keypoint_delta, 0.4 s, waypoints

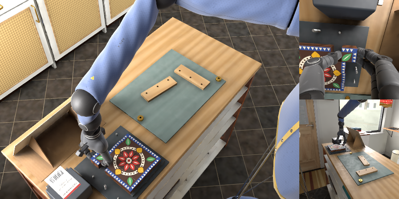R -190 1137 592, -1 100 0, -77 -1 64, 39, tips 0 -32 176, 15 30 178, -15 30 178. Base. Camera 1189, 1 79 61, 100 -1 0

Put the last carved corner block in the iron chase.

R500503501503500497496500503t500497500i500502500m500502500
